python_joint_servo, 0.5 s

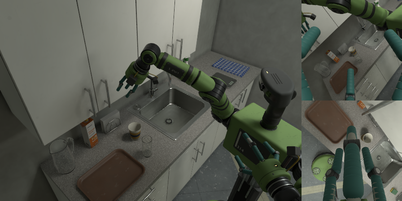R joints 145 -12 106 60 40 82 124, 492 -450 1551, 31 -42 -85, 2 -89 45, 42. L joints 80 32 -23 96 -35 80 -27, 337 63 1579, -42 -90 -7, -90 43 -4, 102. Torso joints 915. Camera 863 262 2147, -45 -63 -64, -81 58 0
right.servo_j([2.526, -0.216, 1.854, 1.050, 0.690, 1.434, 2.161])
right.gripper.move(0.042)
left.servo_j([1.389, 0.558, -0.402, 1.684, -0.611, 1.395, -0.472])
left.gripper.move(0.102)
torso.move(0.915)

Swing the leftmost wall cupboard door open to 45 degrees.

right.servo_j([2.368, -0.178, 1.857, 1.021, 0.787, 1.044, 2.157])
left.servo_j([1.388, 0.560, -0.400, 1.688, -0.610, 1.394, -0.471])
